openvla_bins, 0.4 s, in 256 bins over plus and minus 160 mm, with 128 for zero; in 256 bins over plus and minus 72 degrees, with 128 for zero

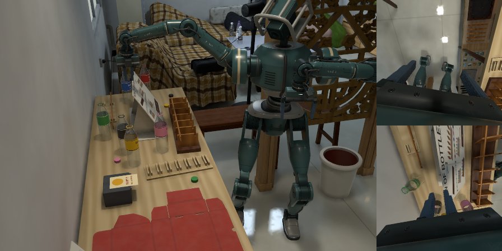R -300 -241 1800, -1 85 52, 97 -11 20, 22. L 456 -43 1488, 4 88 48, -99 -2 12, 110. Base. Camera 971, -4 -88 -48

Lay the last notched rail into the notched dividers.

128 128 128 128 128 128 51 128 128 128 128 128 128 255 102 77 128
